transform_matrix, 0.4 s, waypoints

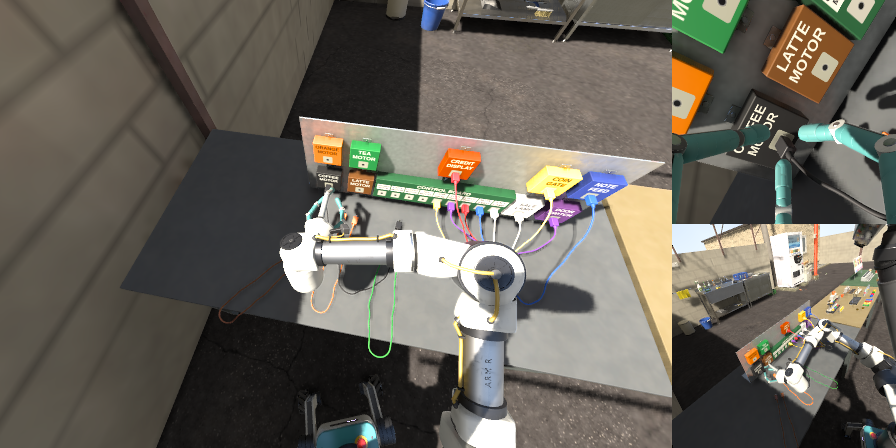R 829 -76 108, 88 -36 -32, -29 13 -95, 30, tips 0 -21 200, 18 11 200, -19 10 200. Base. Camera 402 -14 750, 45 -8 -89, -18 -98 0
matrix: -0.383 -0.294 0.876 0.829 -0.924 0.129 -0.361 -0.076 -0.007 -0.947 -0.321 0.108; gripper: 0.030; thumb: 0.000 -0.021 0.200; index: 0.018 0.011 0.200; middle: -0.019 0.010 0.200
base: 0.000 0.000 0.000

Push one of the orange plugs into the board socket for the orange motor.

matrix: -0.448 -0.525 0.723 0.768 -0.894 0.271 -0.358 -0.139 -0.008 -0.807 -0.590 0.089; middle: -0.019 0.011 0.200
